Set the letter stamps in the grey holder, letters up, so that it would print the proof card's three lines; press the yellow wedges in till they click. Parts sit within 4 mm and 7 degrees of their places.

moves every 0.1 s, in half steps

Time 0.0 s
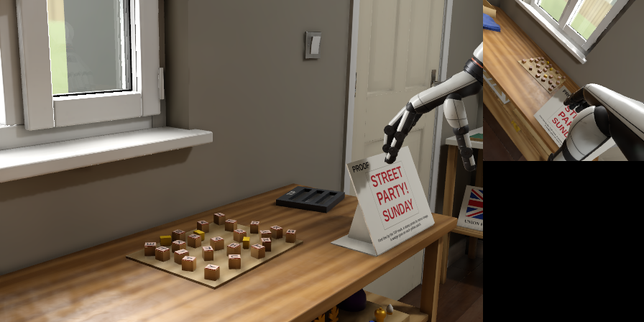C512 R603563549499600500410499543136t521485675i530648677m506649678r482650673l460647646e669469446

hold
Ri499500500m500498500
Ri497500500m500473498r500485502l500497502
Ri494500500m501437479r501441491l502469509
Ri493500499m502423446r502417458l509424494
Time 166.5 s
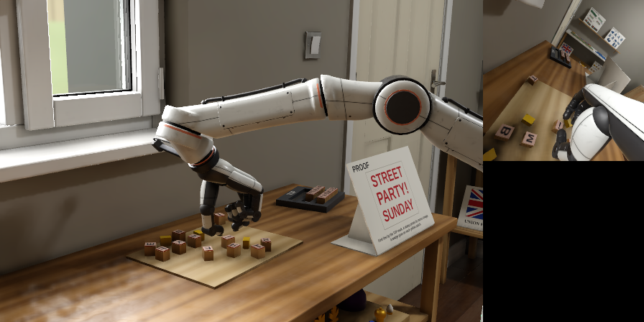C512 R495607550500600501577500564012t524543655i525591656m509562605r486557594l470555584e574530509

hold
R503508506499500501500
R504518507497498503500
R504520507
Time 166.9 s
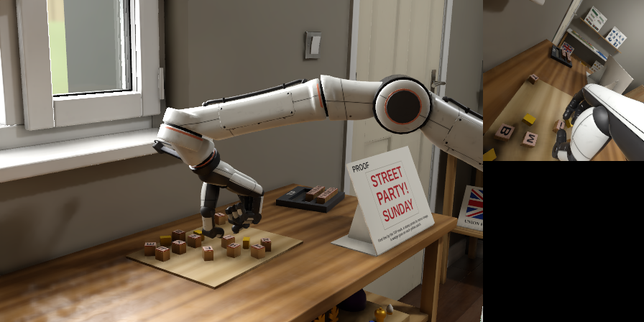C512 R495610551499600499577501564012t524543655i525591656m509562605r486557594l470555584e575529510

R503512503
hold
hold
hold
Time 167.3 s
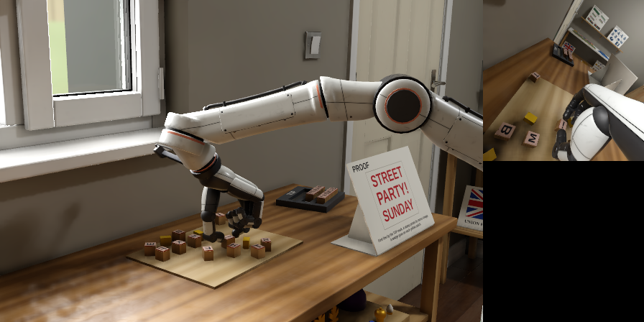C512 R495611551499600499576501564012t524543655i525591656m509562605r486557594l470555584e575529510

Rt500506499i500495500
hold
Rt500505500i500495500
Rt500498500i500499500
Rt501501499i501496498m500500499r500500498l500501499
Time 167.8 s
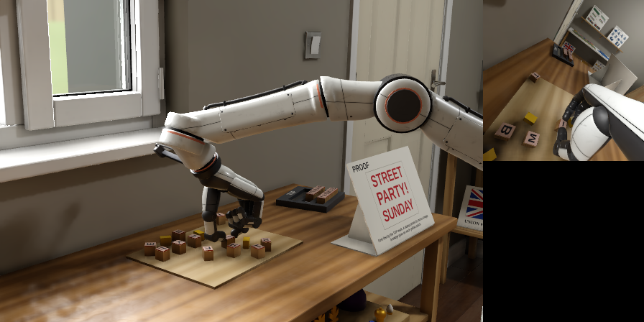C512 R495611551499600499576501564006t524547655i525587657m509562605r486557594l470555584e575529510

Rt501506497i502492496m500499495r500500496l501501497
Rt501511495i502488494r500500496l501501496
Ri502489495m500500495r500500496l501501496
R503494500t501512495m500500495r500500496l501501496
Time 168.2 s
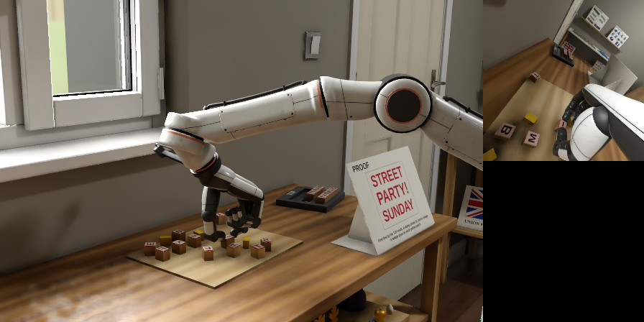C512 R495611551499600499576501564006t525546654i525586656m509561601r486557590l470556581e575529510

R503484500r500500496
R503470500m500500496r500501496l500501497
R501458501m500500496r500501496l500500497
R501462501m500500496r499501496l500501497
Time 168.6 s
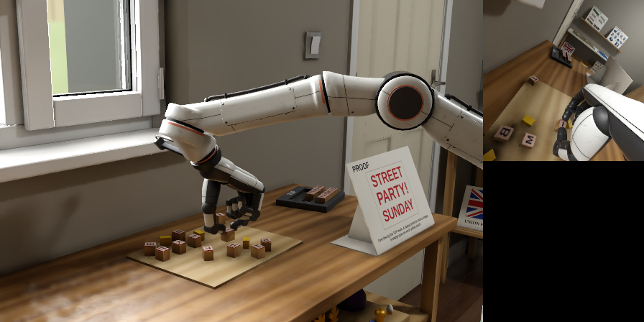C512 R495606551499600499576501565006t525547655i526586656m509562595r486558585l470558576e575528510

R504480501m500500496r499501496l500501497
hold
Rm500502498r500502498l500501498
hold
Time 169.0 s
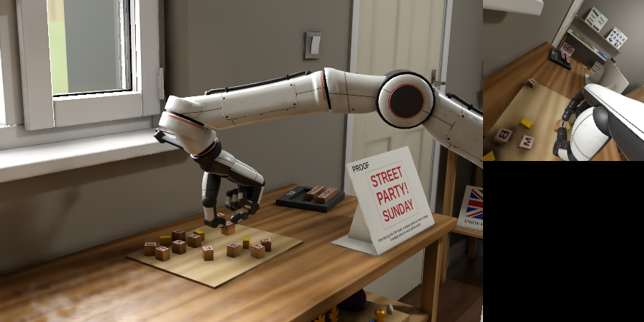C512 R496603551499600499576501564006t525546655i526586656m509563590r486559581l469559573e576527510

R506494506501498501500
R510486515501492501500m500501499r499502499
R522482535499480501500
R535484556497468500500
